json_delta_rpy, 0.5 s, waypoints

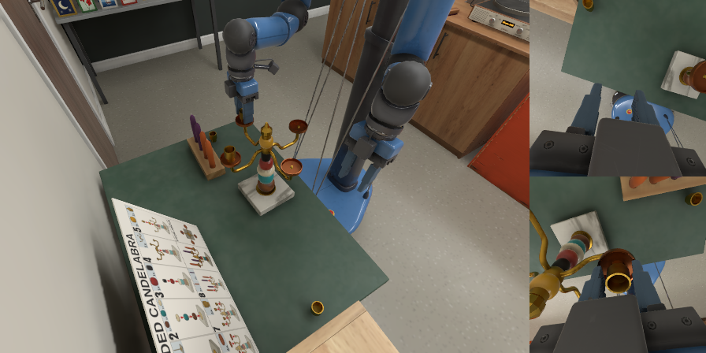R 490 37 1002, 0 0 -100, -3 -100 0, 38. L 403 402 1032, 26 4 -97, 17 -98 0, 43. Base. Camera 783 640 1519, -33 -55 -77, -86 51 0

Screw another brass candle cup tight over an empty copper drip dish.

{"right": {"position": {"x": -0.4, "y": -0.6, "z": 0.2}, "rotation": {"roll": 0.1, "pitch": 0.0, "yaw": 59.3}}, "left": {"position": {"x": -0.1, "y": -0.1, "z": 0.0}}, "base": {"forward": 0.0, "left": 0.1, "turn_left": 0.0}}
